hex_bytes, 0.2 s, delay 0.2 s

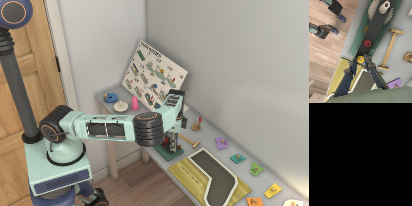R 93 1104 1043, 0 100 0, 26 0 97, 25. Base. Camera 1176, 0 63 77, 100 0 0

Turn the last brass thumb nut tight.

8008008007FA805D2BDC7800800800
